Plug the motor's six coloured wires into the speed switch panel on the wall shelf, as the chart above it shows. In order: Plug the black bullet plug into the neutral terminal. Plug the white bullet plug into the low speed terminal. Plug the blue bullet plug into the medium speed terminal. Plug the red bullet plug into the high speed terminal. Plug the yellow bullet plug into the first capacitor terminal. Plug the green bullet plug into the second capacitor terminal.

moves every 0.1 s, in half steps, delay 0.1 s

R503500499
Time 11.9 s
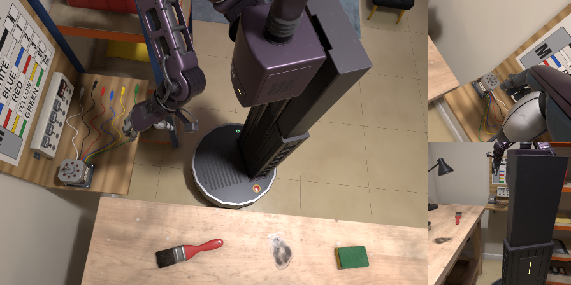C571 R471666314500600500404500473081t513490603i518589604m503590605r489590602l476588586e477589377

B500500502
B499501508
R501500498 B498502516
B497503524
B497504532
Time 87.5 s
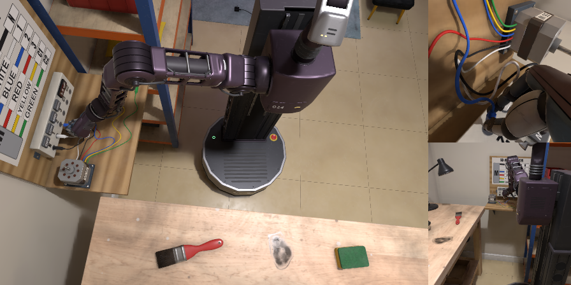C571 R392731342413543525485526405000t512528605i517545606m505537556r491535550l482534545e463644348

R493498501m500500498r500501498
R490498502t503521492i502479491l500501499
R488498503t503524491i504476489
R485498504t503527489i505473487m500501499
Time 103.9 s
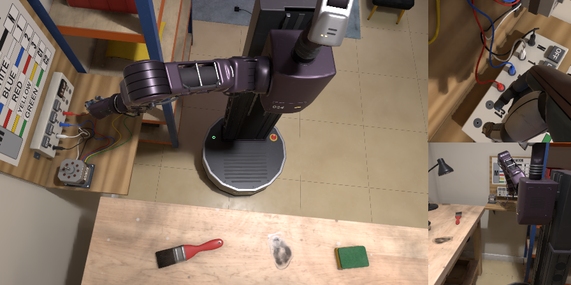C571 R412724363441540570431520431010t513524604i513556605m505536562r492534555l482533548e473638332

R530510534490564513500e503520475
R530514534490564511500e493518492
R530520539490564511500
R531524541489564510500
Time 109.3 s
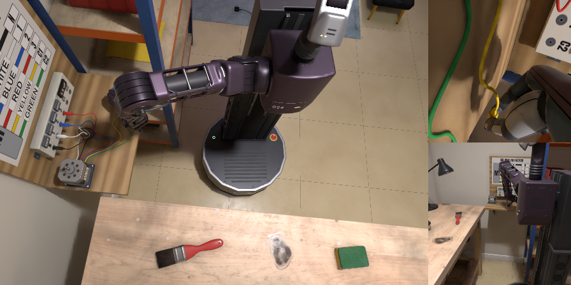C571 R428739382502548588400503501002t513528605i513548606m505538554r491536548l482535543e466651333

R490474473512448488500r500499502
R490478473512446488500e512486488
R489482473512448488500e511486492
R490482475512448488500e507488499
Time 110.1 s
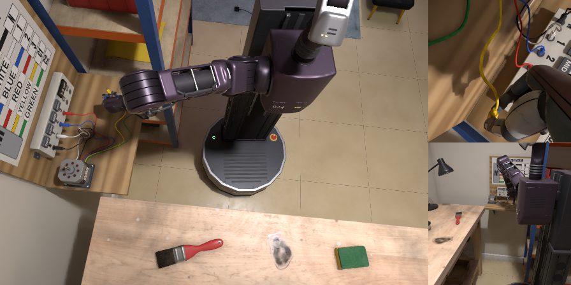C571 R421731372447538576426524437001t513529605i513548606m505537556r491535550l482534545e469644331

R478488476512446488500e498492514
R471490477511446490500m500500499r500500499e494494517
R461494479510446489500l500500499e489500524
R451502481510448487500e483508527
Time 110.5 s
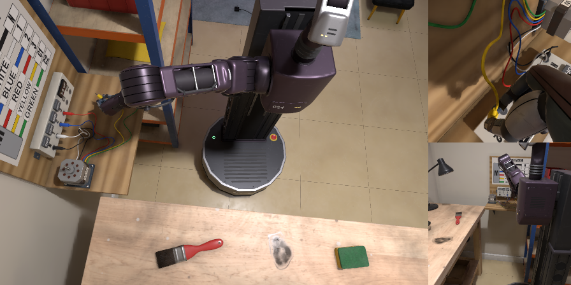C571 R415729367425537555456535417001t513529604i513548606m505537555r492535549l482535544e469643334

R438508486512454488500e479516530
R432510490511462492500e477522531
R443508495504476495500e479522526
R461504499501488498500e485518517
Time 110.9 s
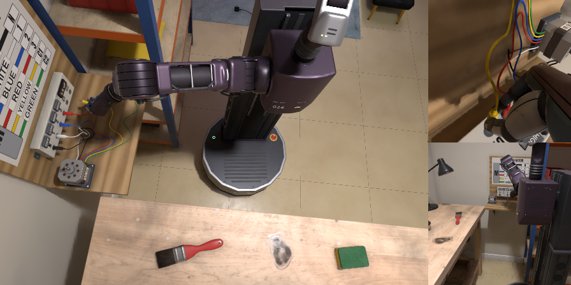C571 R403730364416540536482542411001t513529604i513548606m505537555r492535548l482534544e466645338

R480500500t499507498i501493498
Rt500506499i501495499m500500501r500500501l500500501
hold
Ri501494498m500500502r500500502l501500502
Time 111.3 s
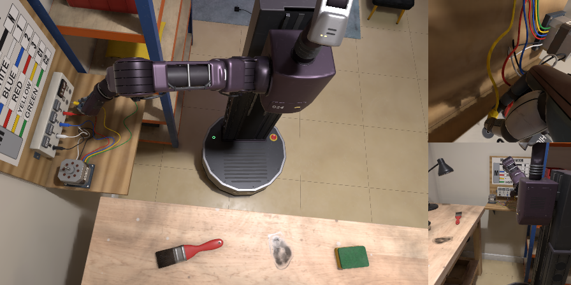C571 R398731363414540532487543411001t513529604i513548606m505537555r492535548l482534544e464647341

hold
R497498501499496497500
R492498503498488495500
R487498505499486493500
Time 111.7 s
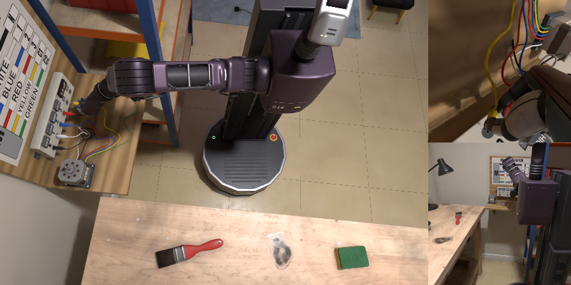C571 R397731363414541530489543410001t513529605i513548606m506537557r492535550l482534546e463647342

R489498504500490496500
R490498502
R494498499
hold
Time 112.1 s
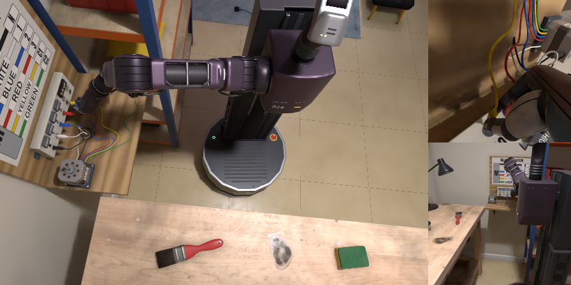C571 R394731364414544525496543410001t513529605i513548606m506537557r492535550l482534546e462648344

R498498499
hold
hold
Rt498507498l500499500
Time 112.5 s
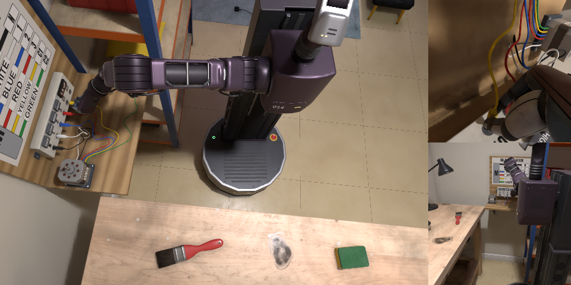C571 R394731364414544525496543410001t514529605i513548606m506537557r492535550l482534546e462648344

Rt498509497i501492497m500500501
Rt500517494i503484494
Rt501525488i505475488m500500499r500500499l500500499
Rt503532483i507468482m500500497r500500498
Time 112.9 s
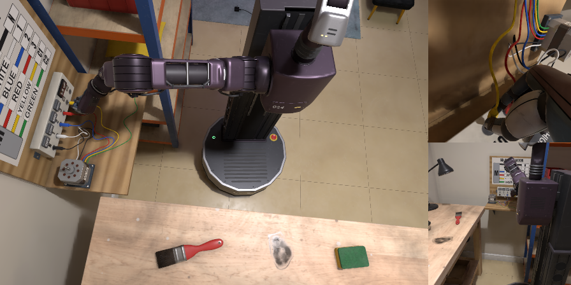C571 R394731364414544525496543410000t513530605i513548606m506537557r492535551l482533546e462648344

R500500500t502524489i504475488l500501498
R496498500t502524489i505473486m500500498r500501498
R492498503t503527486i506470483m500501498r500501498
R489498504t504530484i507468481l500501499
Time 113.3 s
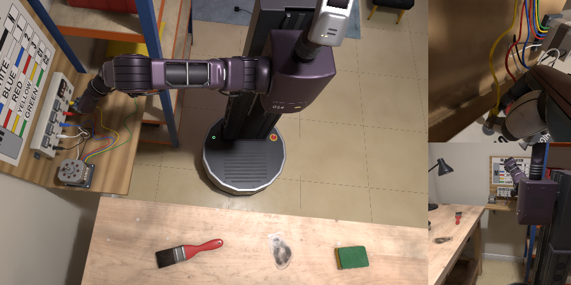C571 R394730364414544525496543410000t513531604i514548606m506537554r492536548l482534544e462648344

R485498504
R483498503
R484496501
R481498502
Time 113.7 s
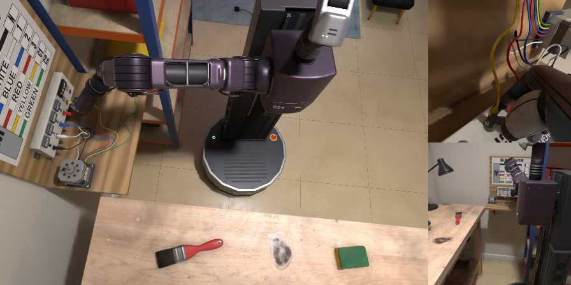C571 R392730364414544525496543410000t513532604i514548606m506538553r492536547l481535543e462649345

R479498503
R478500505
R483500503
hold
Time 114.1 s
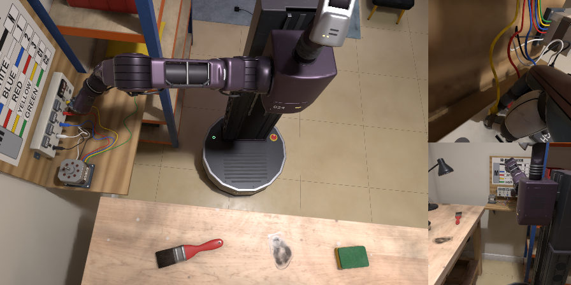C571 R390730364414544525496543410000t515532604i513548606m506538553r492536547l481535543e461650345

hold
R490500502
R497498501
R502500501
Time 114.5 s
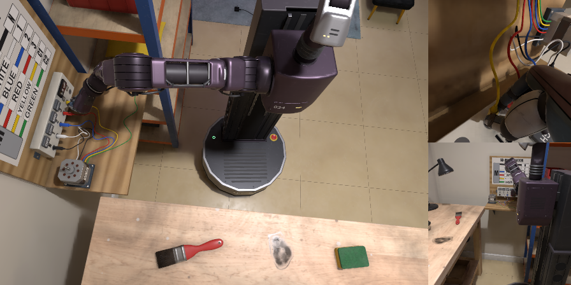C571 R391730364414544525496543410000t515532604i513548606m506538553r492536547l481535543e461650345

R504498500
R504498500
hold
hold
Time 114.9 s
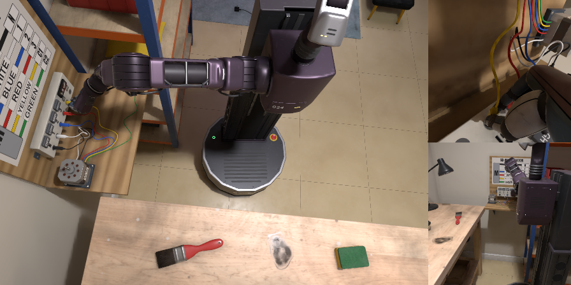C571 R391730364414544525496543410000t514532604i513548606m506538553r492536547l481535543e462649345

R506498501t502526487i506470484m500500499
R509498500t501518492i504478490l500500499
Rt501515494i503481492
Rt502518493i504478490
Rt503521491i504475488
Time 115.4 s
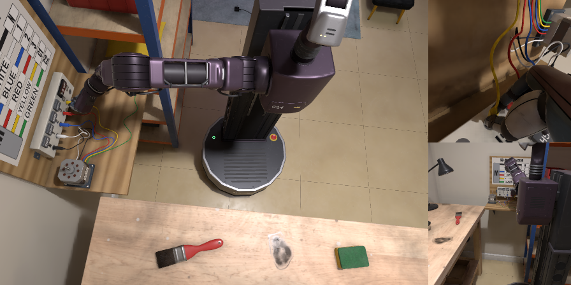C571 R391730365413544525496543410000t514531604i515548606m506538552r492536547l481535542e462649345

Rt504525488i503472485
Rt505528486i506470483
Rt505530484i507468481
Rt502516494i503482493
